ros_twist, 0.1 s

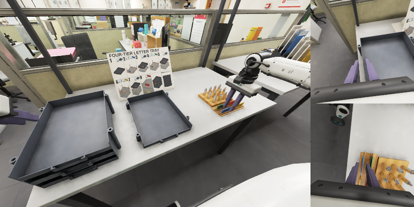R 409 -577 47, 0 0 -100, 100 3 0, 28. L 541 303 168, 59 2 -81, 3 -100 0, 28. Base. Head -21 41. Camera 149 -30 457, 70 -27 -66, -36 -93 0

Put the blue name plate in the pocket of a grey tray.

right_twist: {linear: {x: -0.002, y: 0.000, z: -0.022}, angular: {x: 0.00, y: 0.00, z: 0.00}}
right_gripper: {position: 0.028}
left_twist: {linear: {x: 0.000, y: 0.000, z: 0.000}, angular: {x: 0.00, y: 0.00, z: 0.00}}
left_gripper: {position: 0.028}
cmd_vel: {linear: {x: 0.000, y: 0.000}, angular: {z: 0.00}}
head: {pan: 0.00, tilt: 0.00}
